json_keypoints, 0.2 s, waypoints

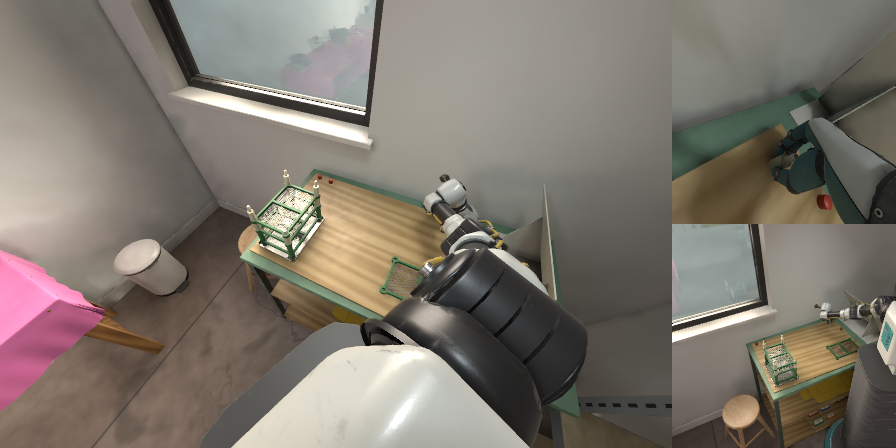R 164 -784 43, 0 0 -100, -63 -78 0, 12, tips 16 33 124, 23 60 125, 6 60 125, -10 40 61, -21 40 55. Base. Head -40 52. Camera 47 -56 754, 48 -40 -78, -64 -77 0
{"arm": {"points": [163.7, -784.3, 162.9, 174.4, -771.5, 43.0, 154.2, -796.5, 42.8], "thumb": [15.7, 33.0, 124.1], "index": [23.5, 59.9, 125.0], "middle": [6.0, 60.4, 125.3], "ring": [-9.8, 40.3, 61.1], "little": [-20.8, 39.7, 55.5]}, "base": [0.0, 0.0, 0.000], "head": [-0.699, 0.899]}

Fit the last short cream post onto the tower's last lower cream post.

{"arm": {"points": [163.7, -784.6, 162.8, 170.6, -776.4, 42.9, 158.0, -791.9, 42.8], "thumb": [16.3, 44.6, 120.7], "index": [22.5, 52.9, 123.0], "middle": [5.8, 52.4, 122.3], "ring": [-9.8, 40.3, 58.1], "little": [-20.8, 39.7, 53.5]}, "base": [-0.1, 0.0, 0.000]}
